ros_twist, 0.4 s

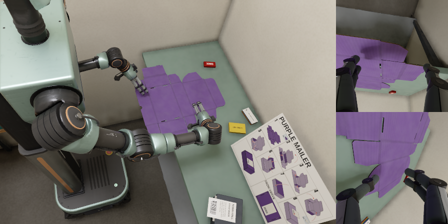R 615 -49 76, 15 77 -62, -23 64 74, 53, tips 0 -36 145, 12 34 146, -12 34 146. L 389 221 40, 48 -1 -87, -7 100 -5, 126, tips 0 75 145, 12 -74 147, -12 -74 147. Base. Camera 192 -572 1136, 23 45 -86, 95 -29 10

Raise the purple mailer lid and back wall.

right_twist: {linear: {x: 0.001, y: 0.001, z: 0.002}, angular: {x: 0.00, y: 0.00, z: 0.00}}
right_gripper: {position: 0.053}
right_thumb: {thumb_x: 0.000, thumb_y: 0.000, thumb_z: 0.000}
right_index: {index_x: 0.000, index_y: 0.000, index_z: 0.000}
right_middle: {middle_x: 0.000, middle_y: 0.000, middle_z: 0.000}
left_twist: {linear: {x: -0.008, y: 0.002, z: 0.000}, angular: {x: 0.00, y: 0.00, z: 0.00}}
left_gripper: {position: 0.126}
left_thumb: {thumb_x: 0.000, thumb_y: 0.000, thumb_z: 0.000}
left_index: {index_x: 0.000, index_y: 0.000, index_z: 0.000}
left_middle: {middle_x: 0.000, middle_y: 0.000, middle_z: 0.000}
cmd_vel: {linear: {x: 0.000, y: 0.000}, angular: {z: 0.000}}
